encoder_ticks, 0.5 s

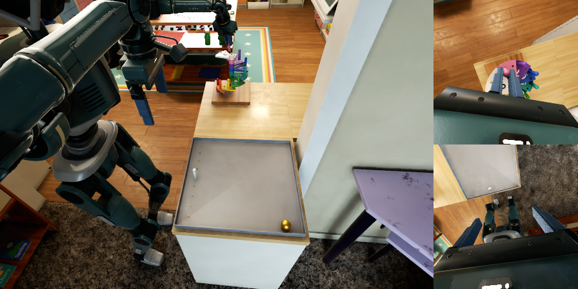R joints 129 38 -93 114 -53 97 -103, 332 -120 469, 0 0 -100, 0 -100 0, 110. L joints 95 81 -97 75 -107 76 57, 453 649 270, 18 32 -93, 87 -49 -1, 12. Torso joints 455. Base. Camera 531 -546 801, -10 67 -74, 99 10 -4
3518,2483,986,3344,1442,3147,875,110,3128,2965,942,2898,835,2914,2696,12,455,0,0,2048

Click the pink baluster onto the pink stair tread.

3518,2483,986,3344,1442,3147,875,110,3095,2952,932,2868,845,2867,2692,0,455,0,0,2048
